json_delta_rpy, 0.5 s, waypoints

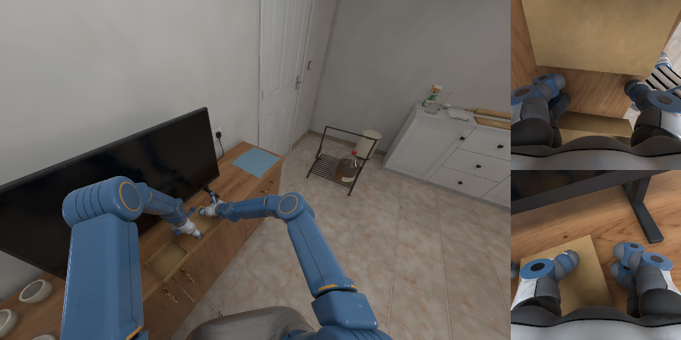R 654 141 41, 62 58 -53, 56 -80 -22, 40, tips 0 -32 116, 15 30 117, -15 30 117. L 527 230 27, 8 -4 -100, -46 -89 0, 72, tips 0 48 116, 15 -47 117, -15 -46 117. Camera 64 -14 777, 75 -12 -65, -16 -99 0

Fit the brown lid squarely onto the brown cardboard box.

{"right": {"position": {"x": -3.1, "y": 1.7, "z": -1.5}, "rotation": {"roll": 0.0, "pitch": 0.0, "yaw": 0.5}, "thumb": {"thumb_x": 0.0, "thumb_y": -0.2, "thumb_z": 0.1}, "index": {"index_x": 0.0, "index_y": 0.7, "index_z": 0.1}, "middle": {"middle_x": 0.0, "middle_y": 0.7, "middle_z": 0.1}}, "left": {"position": {"x": 3.2, "y": -2.6, "z": -1.5}, "rotation": {"roll": 0.0, "pitch": -0.1, "yaw": 0.0}, "thumb": {"thumb_x": 0.0, "thumb_y": 0.3, "thumb_z": 0.0}, "index": {"index_x": 0.0, "index_y": -0.3, "index_z": 0.0}, "middle": {"middle_x": 0.6, "middle_y": 0.3, "middle_z": 0.0}}}
